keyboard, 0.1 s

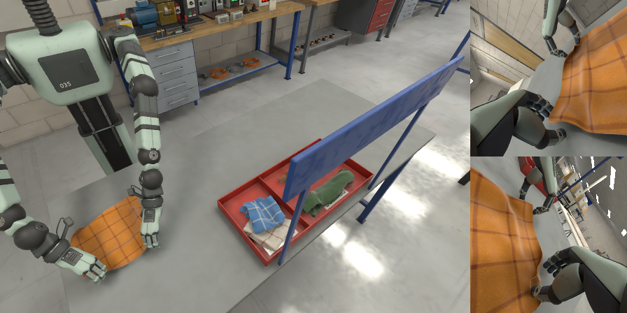R -424 746 246, 7 99 -12, 96 -10 -27, 34, tips 13 16 105, 17 62 105, 4 63 105, -10 63 102. L -274 747 352, 7 99 -12, 3 12 99, 34, tips 13 -16 104, 17 -63 105, 3 -62 105, -11 -63 102. Base. Camera 770, -1 72 69, 100 1 0

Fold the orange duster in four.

R> r6 s1 x1 L> d2 r7
